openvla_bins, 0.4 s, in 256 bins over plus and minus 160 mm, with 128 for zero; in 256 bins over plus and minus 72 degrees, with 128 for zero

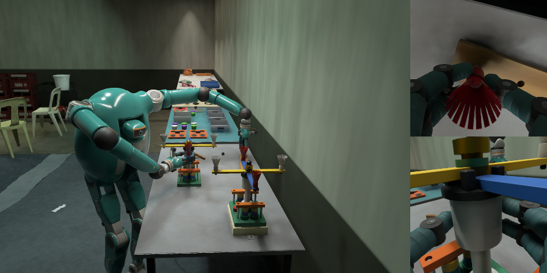R -87 94 1626, 58 -29 76, 81 20 -55, 42, tips 0 -32 145, 12 28 147, -12 27 146. L 239 88 1956, -1 95 30, 22 30 -93, 8, tips 0 13 145, 12 -14 146, -12 -12 146. Base. Camera 1506, 1 -96 -29

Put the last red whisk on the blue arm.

128 128 128 128 128 128 55 128 128 128 128 128 128 128 128 128 105 73 98 128 136 130 0 128 128 128 128 128 128 128 128 128 128 128 128
